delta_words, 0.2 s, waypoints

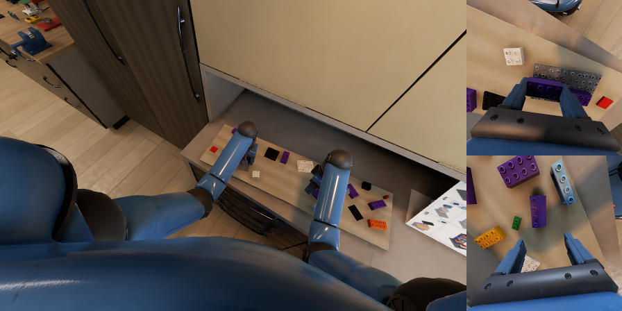R 360 767 305, 0 100 0, -76 0 -64, 77. L 56 774 437, 1 100 0, -96 0 29, 62. Base. Camera 1596, 0 86 51, 100 0 0

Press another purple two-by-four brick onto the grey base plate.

R right 0 L left 44 up 6 away 10 ccw 1 tipleft 1 close 11 B500500500
